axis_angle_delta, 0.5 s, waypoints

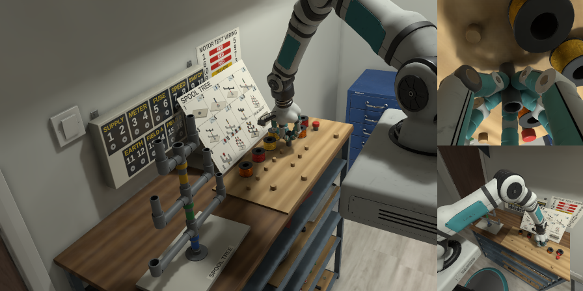R 538 -406 55, 1 -26 -97, 6 -96 26, 16, tips 0 -16 146, 15 -5 147, 10 13 147, -10 13 147, -15 -5 147. Base. Camera 12 757 767, 51 -70 -50, -84 -54 -10

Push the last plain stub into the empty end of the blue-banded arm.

position: 0.0 0.1 2.6; gripper: 0.0; thumb: 0.0 1.0 -0.6; index: -1.6 0.5 -0.9; middle: -0.9 -1.2 -0.9; ring: 1.0 -1.2 -0.9; little: 1.6 0.5 -1.0
base: 0.0 0.0 0.0
